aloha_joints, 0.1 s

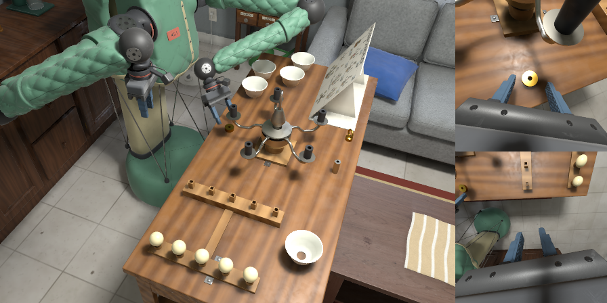R joints 70 94 -39 122 -71 115 12, 468 -579 352, 0 0 -100, 34 -94 0, 32. L joints 95 8 -107 132 -136 87 -69, 501 -191 48, 60 -22 -77, -34 -94 0, 62. Torso joints 559. Camera 1131 -1228 1101, -36 60 -72, 85 52 1
[1.659, 0.131, -1.860, 2.298, -2.373, 1.522, -1.208, 0.56, 1.226, 1.643, -0.680, 2.127, -1.244, 2.011, 0.218, 0.29, 0.559]

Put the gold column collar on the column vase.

[1.655, 0.132, -1.866, 2.291, -2.380, 1.515, -1.212, 0.56, 1.226, 1.643, -0.680, 2.127, -1.244, 2.011, 0.218, 0.29, 0.559]
